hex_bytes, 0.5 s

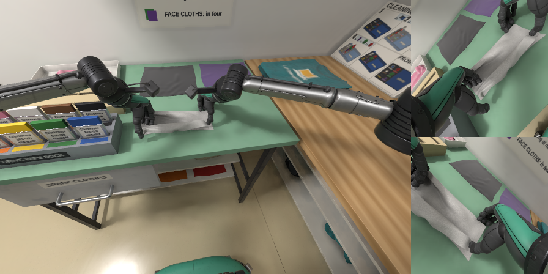R 13 400 446, -7 100 2, -35 -4 94, 57, tips 16 8 123, 21 79 125, 4 81 125, -13 80 122, -28 82 110. L -180 394 367, 2 98 -20, -11 -20 -97, 57, tips 15 -10 125, 21 -83 125, 4 -83 126, -13 -83 122, -28 -86 109. Base. Head -10 38. Camera 1218, 3 76 64, 100 -4 0

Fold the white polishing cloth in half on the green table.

8047F780080480681DDAE818A0D7D08007337E48007917EF7FF7BF8017FF7C7801800800800800800800668800800800800800800800800800800800800800800800800800800800800
